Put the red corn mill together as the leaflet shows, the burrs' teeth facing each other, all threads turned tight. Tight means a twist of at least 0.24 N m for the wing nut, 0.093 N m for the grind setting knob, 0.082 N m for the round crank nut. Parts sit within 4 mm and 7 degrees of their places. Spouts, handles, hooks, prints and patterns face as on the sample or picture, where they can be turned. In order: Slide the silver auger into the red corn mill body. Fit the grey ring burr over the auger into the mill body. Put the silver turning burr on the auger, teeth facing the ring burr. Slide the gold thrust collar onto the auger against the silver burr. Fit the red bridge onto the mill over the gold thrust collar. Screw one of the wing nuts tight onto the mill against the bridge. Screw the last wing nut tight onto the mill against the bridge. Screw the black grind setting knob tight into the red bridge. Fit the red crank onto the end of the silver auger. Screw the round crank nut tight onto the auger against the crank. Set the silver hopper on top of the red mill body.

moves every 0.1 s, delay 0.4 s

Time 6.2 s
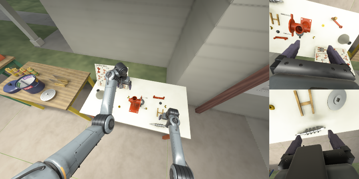C558 R575722308500600500598500478094e559646221 L479658360500600500402500522094e460622279

hold
B505500500
B518500500
B534500500
B545500500
B548500500
B543500499
B531500499
B514500500
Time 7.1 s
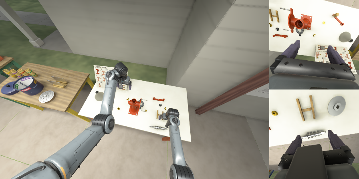C559 R577726299500600500597500476094e559650210 L483662353500600500403500524094e462626270

hold
hold
hold
hold
hold
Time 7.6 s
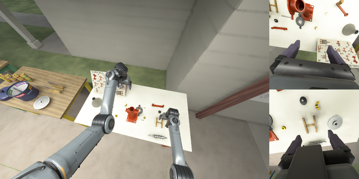C558 R568724299500600500597500477094e551648212 L473660352500600500403500523094e453625271

hold
R500501499500498500466
R500501497500496500500
R501502494500493501500
R502504492499490501500
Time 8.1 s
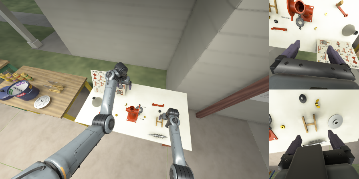C558 R568724299500600500597500477094e551648213 L473660352500600500403500523094e453624272

R502505490499486501500
R501506489499484501500
R501507488499484501500
R501506488499483501500
R502505488500483502500
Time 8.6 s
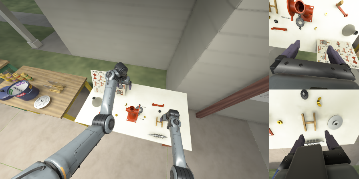C558 R568725296499600499600501490065e551649211 L473660352500600500403500523094e453624272

R502506488499484502500
R502507488499484501500
R502506488499483501500
R502506487499483501500
R501506488499484501500
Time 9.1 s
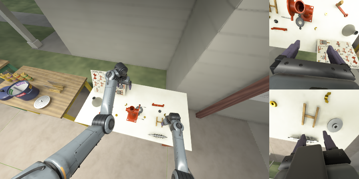C558 R569729290497600497598503522060e552650206 L473660352500600500403500523094e453625272

R501506488499484502500
R502506488499483502500
R502506488500483501500
R502506488500484501500
R502506487499484501500
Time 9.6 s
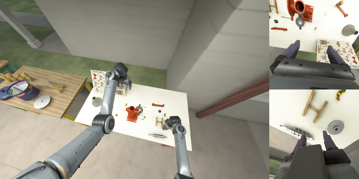C558 R570732283497600494586506551060e554651203 L473660352500600500403500523094e453624272

R502506488499483501500
R502506488499483502500
R502506488499484502500
R502506488499484501500
R501506488499483501500
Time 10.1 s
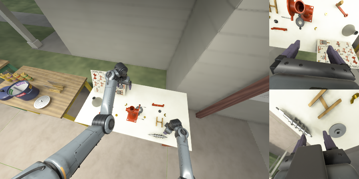C558 R571735276497600492565509576060e557651199 L473660352500600500403500523094e453624272

R502506488499483501500
R502506488499484501500
R502505489499486501500
R501505492500488501500
R501503495500492501500
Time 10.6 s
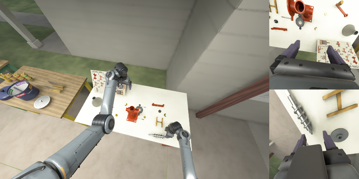C558 R572739270497599489537511592060e561651196 L473660352500600500403500523094e453624272

R501502496499495501500
R500501498
R500500500500499500500
hold
hold
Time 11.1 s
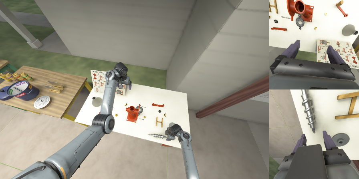C558 R573741265498599487516513598060e565650194 L473660352500600500403500523094e453624272

hold
R499500499502500500471
R499501499504500500500
R500505498505500499500
R500509498505500499500
R500514498504500500500
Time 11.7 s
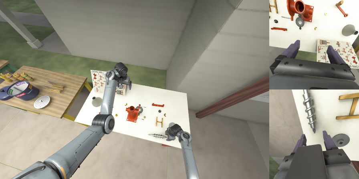C558 R573741265498599487515513598060e565650194 L473660352500600500403500523094e453624272

R500519498503500500500
R500519499
R500518499501500500500
R500514500
R500510500
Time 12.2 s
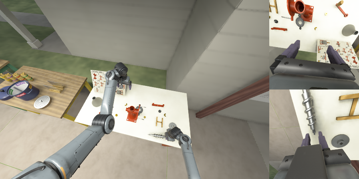C558 R572745264499600495515505599031e568650190 L473660352500600500403500523094e453624272

R500506500
R500504500
hold
hold
hold
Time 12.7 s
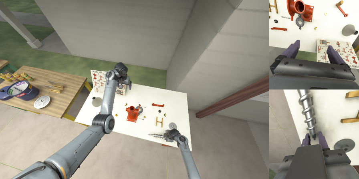C558 R573754263499600497514504599031e569649192 L473660352500600500403500523094e453625272

R500500499500500500469
hold
R500500500
hold
hold
hold
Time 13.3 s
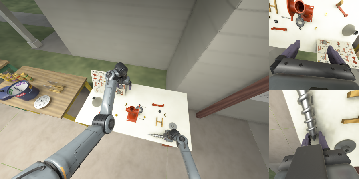C558 R573755263499600497514503599031e570649193 L473660352500600500403500523094e453625272

hold
hold
hold
hold
hold
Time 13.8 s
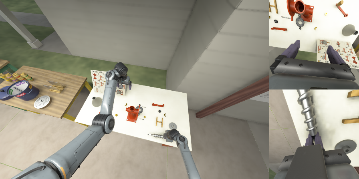C558 R573755263499600497514504599011e570649193 L473660352500600500403500523094e453625272

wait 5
R500498500
R500496500
R499490501
R499481503
R498473508
R496465515501501501500e489503497
R492463524e484503506
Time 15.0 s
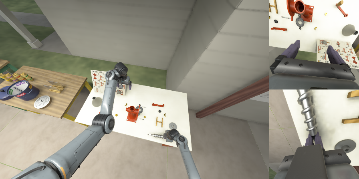C558 R573754263500600496514504599011e570649192 L473660352500600500403500523094e453624272

R488465531501502501500e483502517
R487466537e484501524
R486466540501502501500e484500528
R485467540501503501500e484498530
R485468539501503501500e485496530
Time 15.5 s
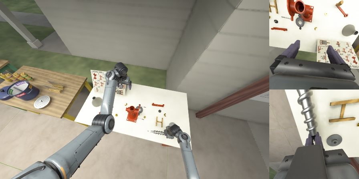C558 R570738271500600497515503599011e566650191 L473660352500600500403500523094e453624272

R484470536501502501500e486495528
R483472533501502501500e487495526
R482478527e489495521
R482484520501501502500
R484491512
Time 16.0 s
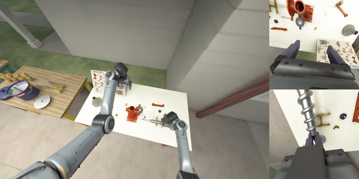C558 R562721292501600499520501598011e558649206 L473660352500600500403500523094e453625272

R489496506
R494498503
R497499501
hold
hold
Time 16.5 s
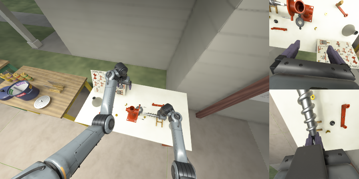C558 R553712303500600500522500598011e553647216 L473660352500600500403500523094e453625272

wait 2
R497498502501500502500
R492498503
R486498504500500503500
R481498506
R478498506
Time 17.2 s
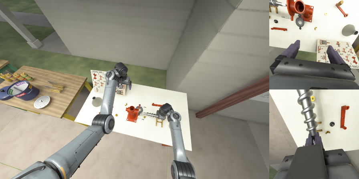C558 R552712303500600500522500598011e553647217 L473660352500600500403500523094e453624272

R476499506
R476498506
R477498506
R480498505500500502500
R484498503
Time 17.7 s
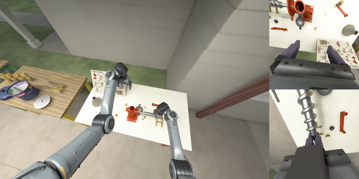C558 R545712305498600500522500598011e550646219 L473660352500600500403500523094e453624272

R488498503
R490499503
R489498503
R490498503
R493498502
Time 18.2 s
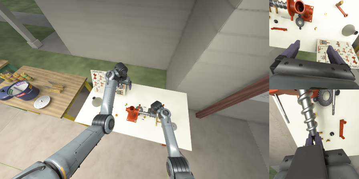C558 R533712308498600500522501598011e547645222 L473660352500600500403500523094e453624272

R495498501
hold
hold
hold
R496499502
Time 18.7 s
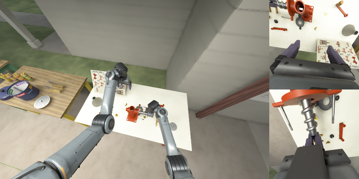C558 R528712309498600500522501598011e546644224 L473660352500600500403500523094e453624272

R493498502
R487498503
R483498504
R480498505
R481498505
R485498504
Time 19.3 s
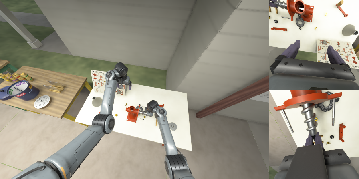C558 R526712309498600500522501598011e545644224 L473660352500600500403500523094e453624272

R490498503
hold
hold
hold
R497498501
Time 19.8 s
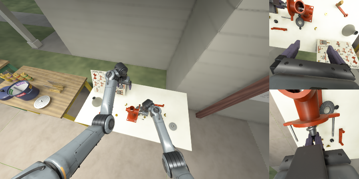C558 R517712311498600500522501598011e542642228 L473660352500600500403500523094e453624272

R493498502
R487498503
R485498504
R486498503
R489498503
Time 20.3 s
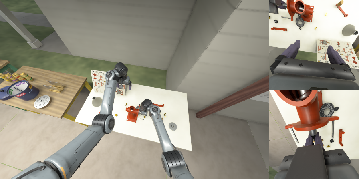C558 R516712312498600500522501598011e542641228 L473660352500600500403500523094e453624272

R492498502
R496498502
hold
R497498501
hold
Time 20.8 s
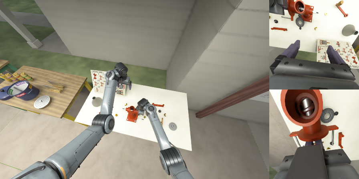C558 R509712313498600500522501598011e539639231 L473660352500600500403500523094e453624272

hold
R497500501500500500528
hold
hold
hold
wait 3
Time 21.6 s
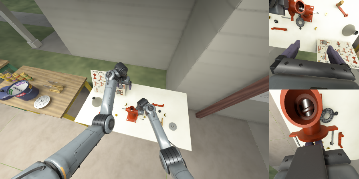C558 R509712313499600499522501598011e539639232 L473660352500600500403500523094e453625272

hold
hold
hold
R500500500
hold
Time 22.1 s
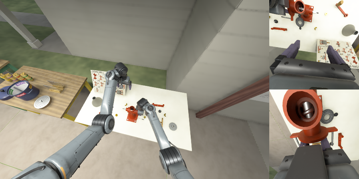C558 R508712314498600500522501598039e539639232 L473660352500600500403500523094e453625272

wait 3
R501498500
R502495500
R502490499
R502483500
R502475503
R503471511
R505471520
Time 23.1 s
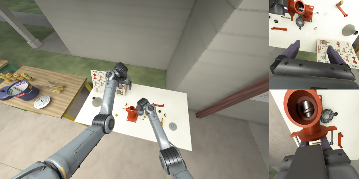C558 R509710314498600500522501598039e539639231 L473660352500600500403500523094e453625272

R507475529
R509481538
R509486541
R509489538
R506492529
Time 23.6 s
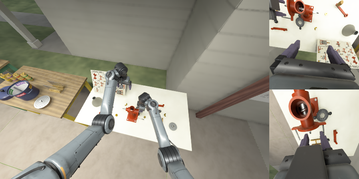C558 R511697320498600500522501598039e537638233 L473660352500600500403500523094e453625272

R504494519
R502497510
R501499504501500500500
hold
hold
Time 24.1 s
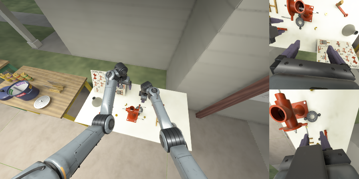C558 R515690338498600499522501598039e538620253 L473660352500600500403500523094e453625272

hold
B500501504
B500503516
B501506532
B502509548
B502511559
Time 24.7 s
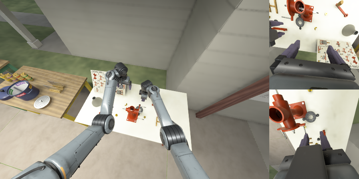C558 R516690340498600500522500598039e538617255 L473660352500600500403500523094e453625272

B502512565
B502512566
B502511562
B501510553
B501508541
